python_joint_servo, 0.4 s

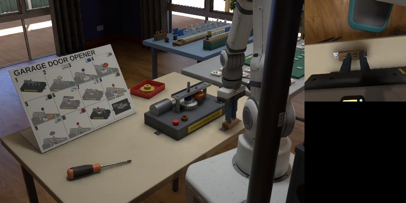R joints 21 11 144 -4 27 -32, 328 -113 50, -6 -1 -100, -25 97 0, 21. Torso joints 398. Base. Camera -491 636 645, 80 -41 -44, -47 -88 -3
arm.servo_j([0.372, 0.194, 2.520, -0.076, 0.480, -0.556])
arm.gripper.move(0.021)
torso.move(0.398)
base.move(0.000, 0.000, 0.000)

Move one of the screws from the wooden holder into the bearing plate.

arm.servo_j([0.367, 0.243, 2.531, -0.106, 0.417, -0.522])
arm.gripper.move(0.009)
